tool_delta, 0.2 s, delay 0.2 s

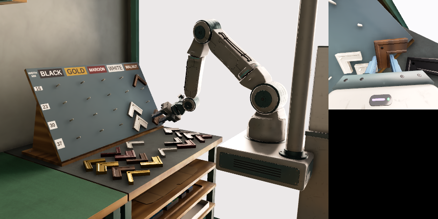R -32 374 1588, -74 47 48, 66 63 41, 36. Camera 449, 0 20 98, 100 -1 0

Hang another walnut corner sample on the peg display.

R506499513500500500490
